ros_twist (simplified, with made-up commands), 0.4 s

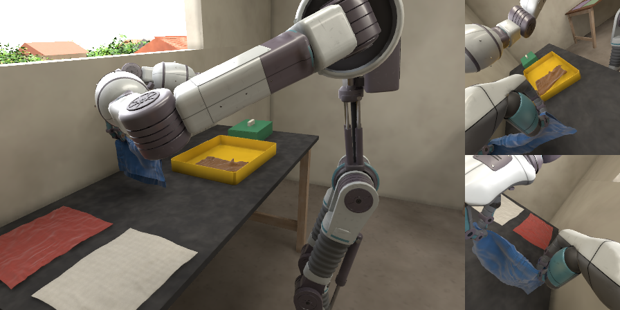R 802 9 210, -1 1 -100, 22 98 1, 0, tips 20 48 152, 31 62 154, 7 57 152. L 623 55 209, -1 -1 -100, 25 97 -1, 0, tips 23 -45 151, 29 -65 153, 7 -58 153. Base. Camera 22 1040 565, 28 -90 -35, -96 -29 -3

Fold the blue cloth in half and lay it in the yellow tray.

right_twist: {linear: {x: 0.003, y: 0.001, z: 0.000}, angular: {x: 0.00, y: 0.00, z: 0.00}}
right_gripper: {position: 0.000}
right_thumb: {thumb_x: 0.000, thumb_y: 0.000, thumb_z: 0.000}
right_index: {index_x: 0.000, index_y: 0.000, index_z: 0.000}
right_middle: {middle_x: 0.000, middle_y: 0.000, middle_z: 0.000}
left_twist: {linear: {x: 0.003, y: 0.001, z: 0.002}, angular: {x: 0.00, y: 0.00, z: 0.00}}
left_gripper: {position: 0.000}
left_thumb: {thumb_x: 0.000, thumb_y: 0.000, thumb_z: 0.000}
left_index: {index_x: 0.000, index_y: 0.000, index_z: 0.000}
left_middle: {middle_x: 0.000, middle_y: 0.000, middle_z: 0.000}
cmd_vel: {linear: {x: 0.000, y: 0.000}, angular: {z: 0.000}}
